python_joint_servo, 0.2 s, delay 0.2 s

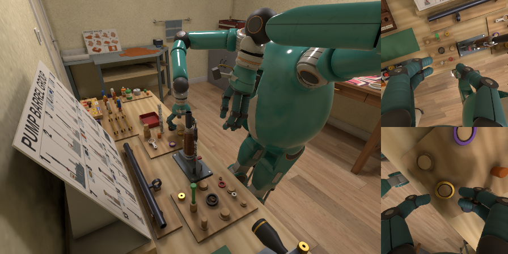R joints 90 51 -100 112 -103 62 -82, 393 -131 46, 3 0 -100, 97 -26 3, 48, tips 0 -33 130, 12 32 130, -12 32 130. L joints 143 102 -115 138 -76 77 -36, 337 287 333, 25 -2 -97, -8 -100 0, 45, tips 0 31 146, 12 -31 146, -12 -31 147. Torso joints 478. Base. Camera 542 733 617, -19 -82 -54, -97 23 -1
right.servo_j([1.570, 0.886, -1.741, 1.953, -1.790, 1.089, -1.426])
right.gripper.move(0.048)
right.move_thumb(0.000, -0.033, 0.130)
right.move_index(0.012, 0.032, 0.130)
right.move_middle(-0.012, 0.032, 0.130)
left.servo_j([2.505, 1.781, -2.004, 2.402, -1.320, 1.350, -0.635])
left.gripper.move(0.045)
left.move_thumb(0.000, 0.031, 0.146)
left.move_index(0.012, -0.031, 0.146)
left.move_middle(-0.012, -0.031, 0.147)
torso.move(0.478)
base.move(0.000, 0.000, 0.000)

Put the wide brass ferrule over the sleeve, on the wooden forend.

right.servo_j([1.540, 0.865, -1.752, 1.927, -1.821, 1.072, -1.424])
left.servo_j([2.504, 1.780, -2.004, 2.401, -1.319, 1.350, -0.634])
left.move_middle(-0.012, -0.030, 0.147)
